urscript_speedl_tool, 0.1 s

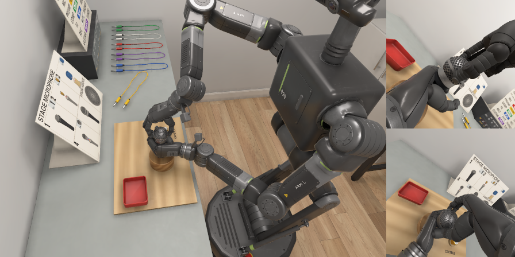R -81 765 660, 1 100 0, -100 1 -4, 47, tips 15 14 124, 23 77 125, 6 76 125, -10 43 56, -22 42 51. L -122 822 708, -65 -7 76, 76 0 65, 8, tips 15 -16 124, 17 -40 87, 5 -38 71, -10 -34 65, -20 -32 64. Base. Camera 951, 4 74 67, 100 -5 0

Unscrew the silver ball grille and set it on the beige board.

speedl(in_tool([-0.005, 0.000, -0.008, 0.00, 0.01, -1.49]), a=5) # right
rq_move(169) # right
set_thumb([0.000, 0.000, 0.000]) # right
set_index([0.000, 0.000, 0.000]) # right
set_middle([0.000, 0.000, 0.000]) # right
set_ring([0.000, 0.000, 0.000]) # right
set_little([0.000, 0.000, 0.000]) # right
speedl(in_tool([-0.001, 0.004, 0.006, 0.00, 0.00, 0.00]), a=5) # left
rq_move(230) # left
set_thumb([0.000, 0.000, 0.000]) # left
set_index([0.000, 0.000, 0.000]) # left
set_middle([0.000, 0.000, 0.000]) # left
set_ring([0.000, 0.000, 0.000]) # left
set_little([0.000, 0.000, 0.000]) # left
set_base([0.000, 0.000, 0.00])
